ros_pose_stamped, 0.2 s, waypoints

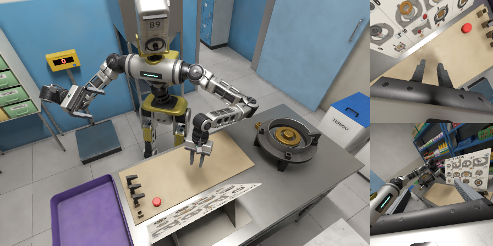R 410 -118 402, -6 99 -10, 96 3 -28, 110. L 430 314 169, 28 -2 -96, -8 -100 0, 30. Base. Camera 941 403 946, -68 -19 -71, -26 97 -1
right_pose: {position: {x: 0.4104, y: -0.1176, z: 0.4021}, orientation: {x: -0.580, y: -0.460, z: -0.387, w: 0.549}}
right_gripper: {position: 0.1100}
left_pose: {position: {x: 0.4298, y: 0.3143, z: 0.1691}, orientation: {x: 0.989, y: -0.040, z: 0.140, w: 0.005}}
left_gripper: {position: 0.0304}
base: {forward: 0.0000, left: 0.0000, turn_left: 0.000}

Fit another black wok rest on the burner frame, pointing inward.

right_pose: {position: {x: 0.4102, y: -0.1187, z: 0.4023}, orientation: {x: -0.580, y: -0.460, z: -0.388, w: 0.549}}
left_pose: {position: {x: 0.4715, y: 0.2267, z: 0.1543}, orientation: {x: 0.978, y: -0.162, z: 0.126, w: 0.020}}
base: {forward: 0.0000, left: 0.0001, turn_left: 0.000}
